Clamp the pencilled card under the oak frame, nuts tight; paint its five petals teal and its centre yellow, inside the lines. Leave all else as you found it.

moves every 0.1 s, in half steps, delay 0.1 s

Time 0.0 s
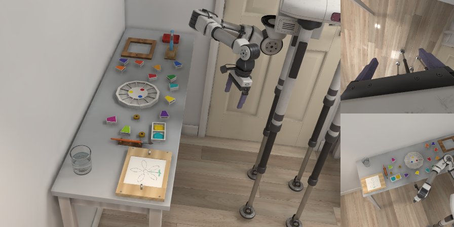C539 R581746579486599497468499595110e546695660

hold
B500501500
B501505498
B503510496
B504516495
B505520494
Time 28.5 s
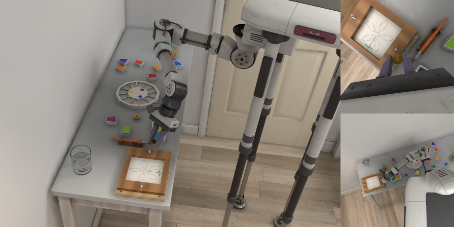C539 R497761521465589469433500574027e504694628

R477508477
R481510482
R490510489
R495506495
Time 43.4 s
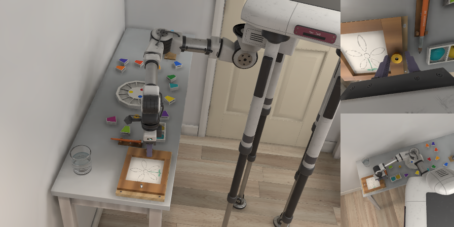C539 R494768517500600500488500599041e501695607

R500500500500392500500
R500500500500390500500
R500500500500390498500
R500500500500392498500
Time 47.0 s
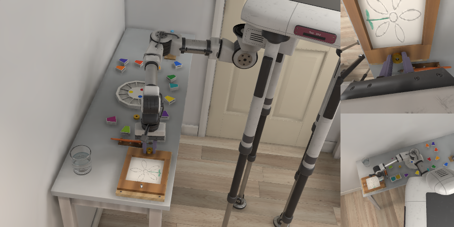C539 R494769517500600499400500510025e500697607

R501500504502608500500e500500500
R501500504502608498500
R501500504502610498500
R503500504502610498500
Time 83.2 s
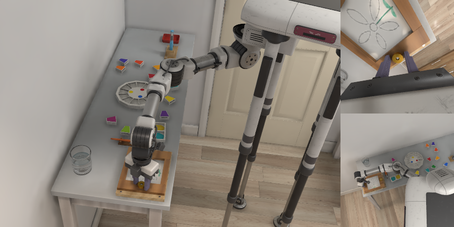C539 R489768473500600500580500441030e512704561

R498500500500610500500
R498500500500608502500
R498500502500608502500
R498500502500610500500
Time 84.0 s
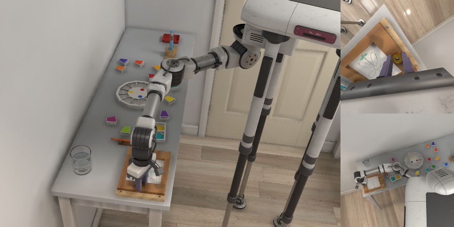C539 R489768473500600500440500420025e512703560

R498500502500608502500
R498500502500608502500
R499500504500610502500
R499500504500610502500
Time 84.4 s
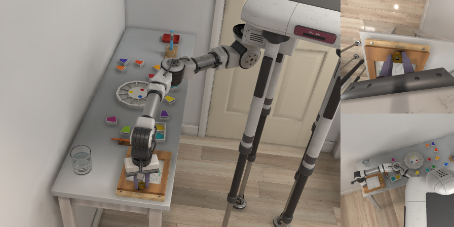C539 R489768473501600500401501488025e512702560

R499500504500610502500
R501500504500610502500
R501500504502610502500
R501500504502608502500
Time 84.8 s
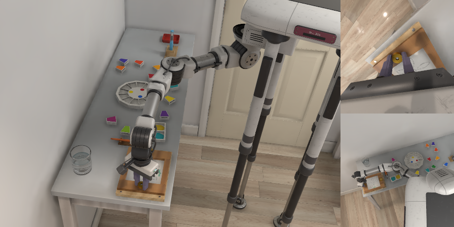C539 R489768473500600499423501564025e512702561

R501500504502608502500
R501500504502610502500
R501500504502610502500
R500500502502608500500
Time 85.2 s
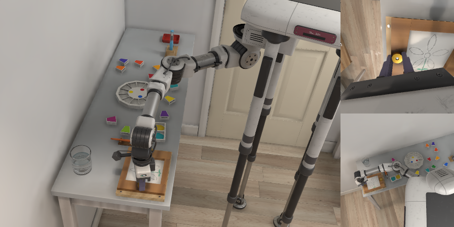C539 R489768473500600499493501600025e512701561

R500500502502608500500
R500500502502610500500
R500502502500610500500
R500502502500610500500
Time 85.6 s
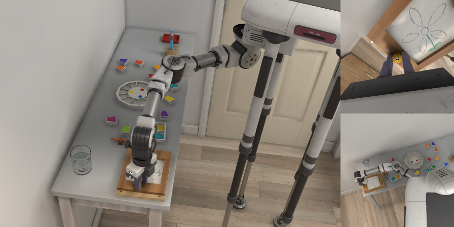C539 R489768473500600500567500574025e512700560

R500500502500602500500
R500500502500564500500
R500500502500524500500
hold
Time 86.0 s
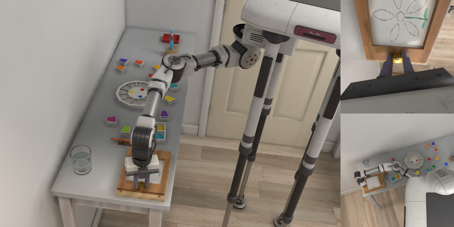C539 R489768473500600500599500516025e512699560

hold
R500500500500500500500
hold
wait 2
R500500502500494500516
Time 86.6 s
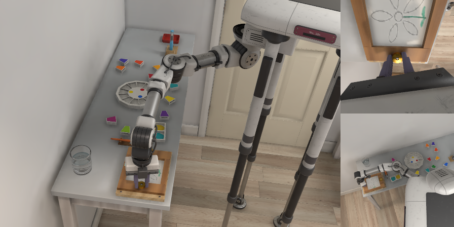C539 R489768473500600500599500513025e512699560

R500500502500484500500
R500500502502450500500
R500500502502412500500
R500500500500394500500
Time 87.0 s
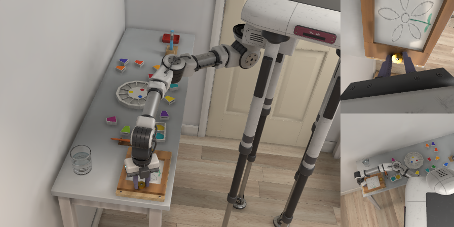C539 R489768473500600500592500538037e512699560

R500500500500392500500
R500500500500392500500
R500500500500390498500
R500500500502390498500
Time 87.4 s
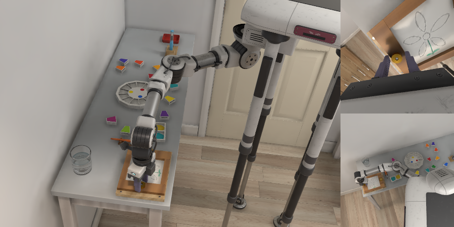C539 R489768473500600500537500593041e512700561

R500502500502392500500
R500500498500392500500
R500500500500392500500
R500500500500392500500
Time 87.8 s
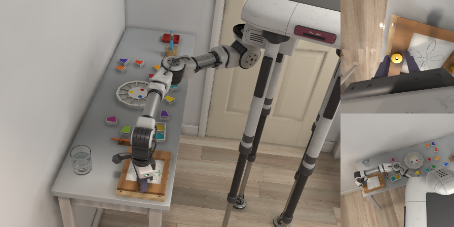C539 R489768473500600501458499591041e512701560

R500500500500392498500
R500500500500392498500
R500500500500392500500
R500500500500390500500
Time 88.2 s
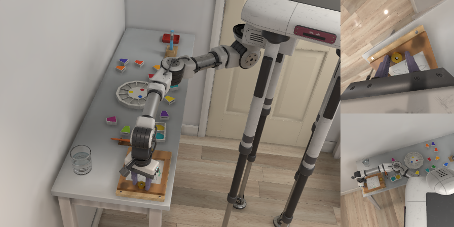C539 R489769473500600500406500533041e512702561

R500500500500390500500
R500500500500392500500
R500500500502392500500
R500500500502392498500
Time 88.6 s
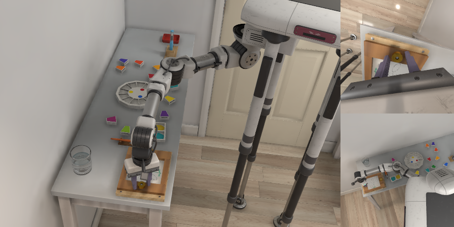C539 R489768473499600500411499455041e512702561

R502500498500392498500
R500500500500392500500
R500500500500392500500
R500500500500392500500
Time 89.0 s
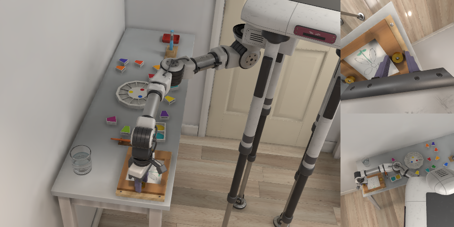C539 R489768473500600500470500405041e512703561

R500500500500392500500
R500500500502390500500
R500500500502390500460
R500500498500392498500
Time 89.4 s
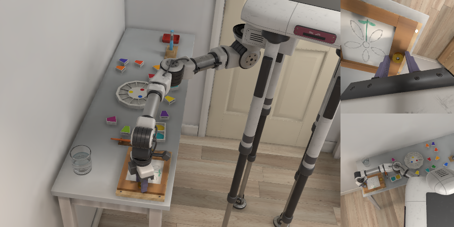C539 R489769473500600500548501412041e512704561

R500500500500400498500
R500500500500436500500
hold
hold
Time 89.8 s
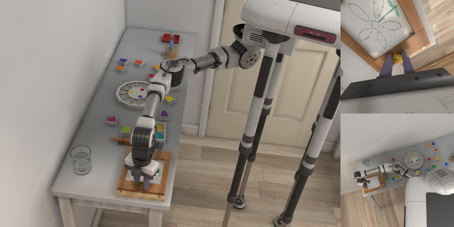C539 R489769473500600500588500453025e512704561

hold
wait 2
R498500500500544502500
R498500500500588502500
R498500500500608502500
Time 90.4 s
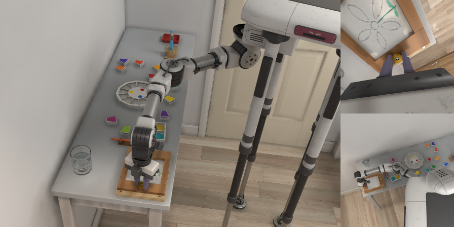C539 R489769473500600500582500443025e512704561

R498500500500610502500
R498500502500610502500
R498500502500608502500
R498500502500608502500
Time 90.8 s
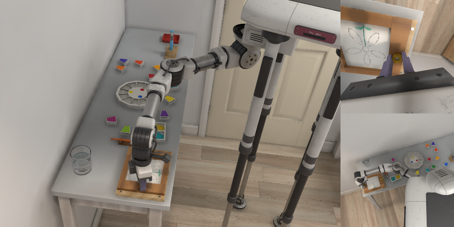C539 R489769473500600500516500401025e512703561

R498500502500610502500
R498500502500610502500
R498500502500610502500
R498500502500610502500
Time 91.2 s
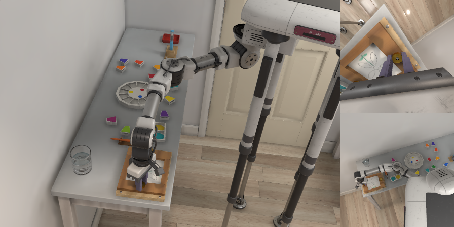C539 R489769473500600500440500420025e512703561

R498500502500610502500
R499500504500608502500
R499500504500608502500
R499500504500610502500
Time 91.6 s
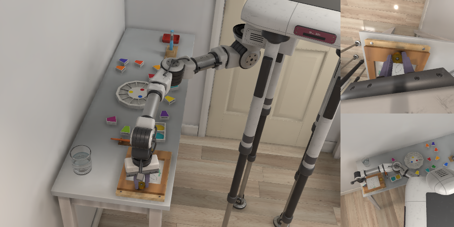C539 R489769473500600500401500488025e512702561

R501500504500610502500
R501500504502610502500
R500500500500470500500
hold
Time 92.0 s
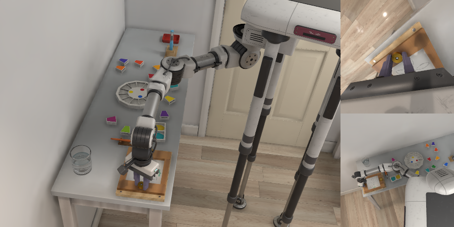C539 R489769473500600500422500562027e512702561

hold
hold
hold
R500500500500512500500
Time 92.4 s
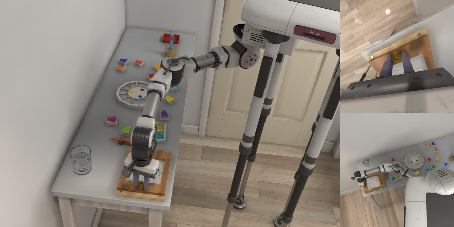C539 R489769473500600499406500534025e512702561

R500500500500524500500
R500500500500520500500
hold
R500500500500506500500
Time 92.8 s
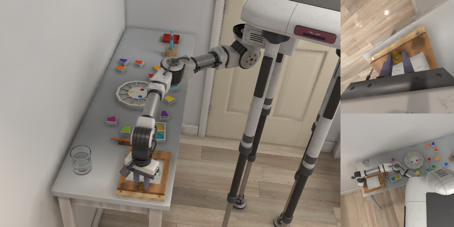C539 R489769473500600499409500542025e512702561

hold
hold
R500500500500504500515
hold
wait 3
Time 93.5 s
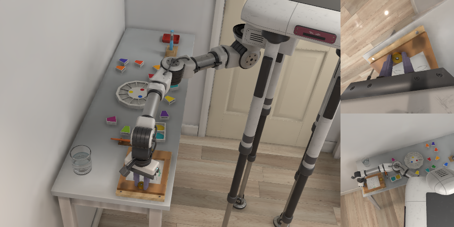C539 R489769473500600499410500543027e512702561

hold
hold
hold
R500490500
R498476502500498500503
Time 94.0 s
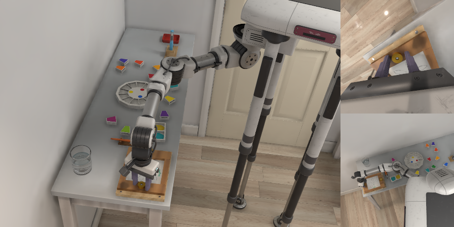C539 R489768473500600499410500544040e512702561

R497462508498492500500
R494456519494484501506
R494464531490474501500
R491478540488468502510
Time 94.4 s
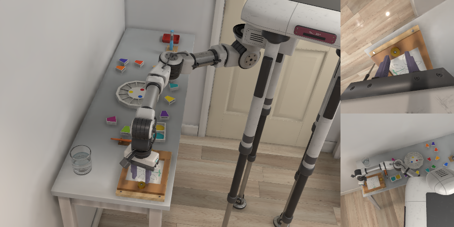C539 R488761476499600496407501537042e510698565

R491490540488466500500
R491494540488464500504
R491496540488464500500
R490494542488466502503
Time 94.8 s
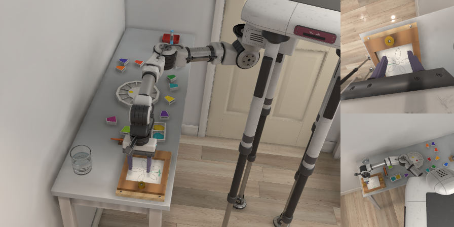C539 R486758484501599487401502511054e504697579

R490496542488466500500
R490496542490466497500
R491496540490464497500
R491498540488464498503
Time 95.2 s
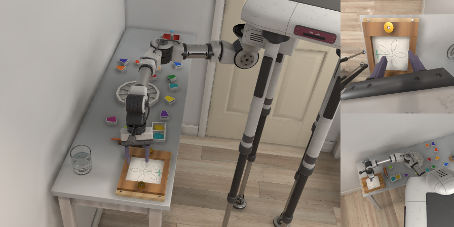C539 R484757493505598479401502485057e501699593

R491498540487466496500
R490498542489466495500
R491500542489464495500
R491500540489464493500
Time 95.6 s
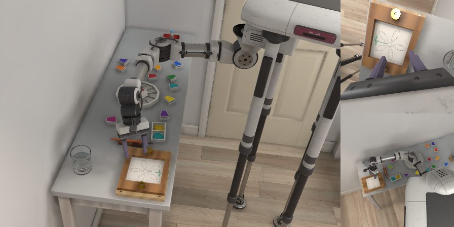C539 R481756502514595473409502460060e500703604

R489502540489466493500
R490502542491466493500
R491502542491466493500
R491502540491464491500
